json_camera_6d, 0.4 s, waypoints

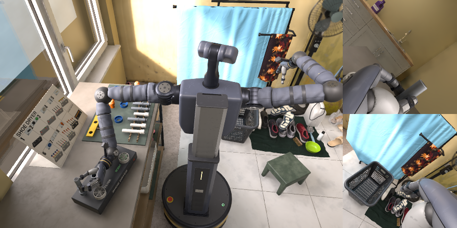R 688 -236 1457, 1 72 69, 11 -69 72, 96, tips 15 -12 123, 21 106 124, 4 106 125, -13 107 122, -28 104 102. L -421 328 1073, -84 37 -41, -55 -55 63, 14, tips 35 -32 123, 18 -61 125, 8 -60 125, -10 -43 56, -22 -42 51. Base. Camera 1113, -1 -72 -70
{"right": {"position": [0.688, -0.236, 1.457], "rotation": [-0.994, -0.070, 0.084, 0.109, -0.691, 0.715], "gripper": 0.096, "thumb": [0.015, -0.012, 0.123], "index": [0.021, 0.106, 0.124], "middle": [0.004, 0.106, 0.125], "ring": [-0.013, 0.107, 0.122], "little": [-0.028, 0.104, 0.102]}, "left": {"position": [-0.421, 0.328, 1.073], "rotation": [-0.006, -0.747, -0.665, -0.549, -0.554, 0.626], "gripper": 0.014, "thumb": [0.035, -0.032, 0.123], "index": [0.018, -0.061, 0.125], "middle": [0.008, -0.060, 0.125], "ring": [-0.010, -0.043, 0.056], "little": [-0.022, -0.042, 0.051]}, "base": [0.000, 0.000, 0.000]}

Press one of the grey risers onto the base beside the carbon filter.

{"right": {"position": [0.682, -0.236, 1.452], "rotation": [-0.994, -0.066, 0.088, 0.109, -0.694, 0.712], "gripper": 0.096, "thumb": [0.015, -0.012, 0.123], "index": [0.021, 0.106, 0.124], "middle": [0.004, 0.106, 0.125], "ring": [-0.013, 0.107, 0.122], "little": [-0.028, 0.104, 0.102]}, "left": {"position": [-0.421, 0.328, 1.073], "rotation": [-0.008, -0.748, -0.664, -0.549, -0.552, 0.628], "gripper": 0.000, "thumb": [0.023, -0.076, 0.099], "index": [0.020, -0.039, 0.115], "middle": [0.004, -0.039, 0.113], "ring": [-0.011, -0.042, 0.056], "little": [-0.022, -0.042, 0.051]}, "base": [0.000, 0.000, 0.000]}
